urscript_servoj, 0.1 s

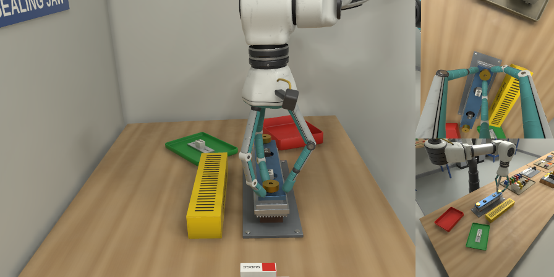R joints 80 39 -88 118 80 -90 89, 504 -90 80, 0 0 -100, 99 -17 0, 34, tips 0 -24 200, 21 11 200, -20 11 199. Torso joints 411. Base. Camera 508 583 429, 13 -92 -36, -99 -12 -7
servoj([1.3903, 0.6735, -1.5357, 2.0613, 1.3945, -1.5702, 1.5542])
rq_move(205)
set_thumb([0.000, -0.024, 0.200])
set_index([0.021, 0.011, 0.200])
set_middle([-0.020, 0.011, 0.199])
set_torso([0.411])
set_base([0.000, 0.000, 0.0000])

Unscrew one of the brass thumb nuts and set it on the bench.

servoj([1.3564, 0.6704, -1.5043, 2.0561, 1.3778, -1.5892, 2.2100])
rq_move(204)
set_thumb([0.000, -0.023, 0.200])
set_torso([0.414])
